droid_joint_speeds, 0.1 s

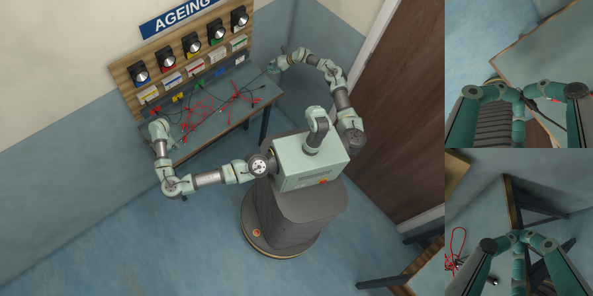R joints 91 17 -124 41 -28 46 -81, 748 -91 823, 37 62 -69, -36 -59 -72, 0, tips 0 -5 149, 5 3 148, -6 3 148. L joints 125 97 -115 100 -135 124 -19, 316 593 878, 0 0 -100, 94 33 0, 5, tips 0 15 131, 5 -4 131, -8 -5 132. Torso joints 264. Base. Camera -445 446 2298, 45 -8 -89, -24 -97 -3

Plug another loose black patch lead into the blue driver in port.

[-0.05, -0.03, 0.03, -0.20, -0.02, 0.16, -0.11, 0.68, 0.000, 0.000, 0.000, 0.000, 0.000, 0.000, 0.000, 0.000, 0.000, -0.10, 0.05, 0.14, -0.25, -0.09, 0.05, -0.34, 1.00, 0.000, 0.000, 0.000, 0.000, 0.000, 0.000, 0.000, 0.000, 0.000, 0.000, 0.000, 0.000, 0.00]
